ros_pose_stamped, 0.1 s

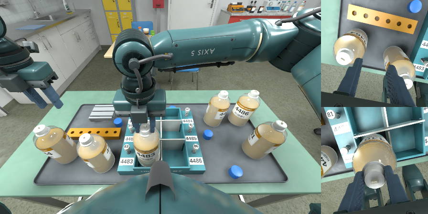R 320 44 238, 0 0 -100, 1 -100 0, 31. L 380 327 275, 0 0 -100, 0 -100 0, 38. Base. Head 0 45. Camera 111 0 530, 71 0 -71, 0 -100 0
right_pose: {position: {x: 0.3196, y: 0.0436, z: 0.2384}, orientation: {x: 1.000, y: 0.005, z: 0.001, w: 0.001}}
right_gripper: {position: 0.0315}
left_pose: {position: {x: 0.3800, y: 0.3267, z: 0.2752}, orientation: {x: -1.000, y: 0.000, z: 0.000, w: 0.000}}
left_gripper: {position: 0.0379}
base: {forward: 0.0000, left: 0.0000, turn_left: 0.000}
head: {pan: -0.001, tilt: 0.785}

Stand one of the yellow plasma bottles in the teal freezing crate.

right_pose: {position: {x: 0.3196, y: 0.0436, z: 0.2154}, orientation: {x: 1.000, y: 0.005, z: 0.000, w: 0.002}}
right_gripper: {position: 0.0000}
left_pose: {position: {x: 0.3797, y: 0.3267, z: 0.2753}, orientation: {x: -1.000, y: 0.000, z: 0.000, w: 0.000}}
base: {forward: -0.0003, left: -0.0001, turn_left: 0.000}
